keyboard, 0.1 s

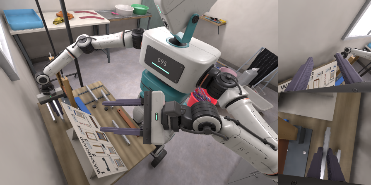R -419 771 506, 16 96 -21, -77 -1 -64, 13. L -51 333 221, -91 37 19, -4 -52 85, 62. Base. Camera 832, 9 71 70, 99 -13 0

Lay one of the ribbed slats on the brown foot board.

R> x13
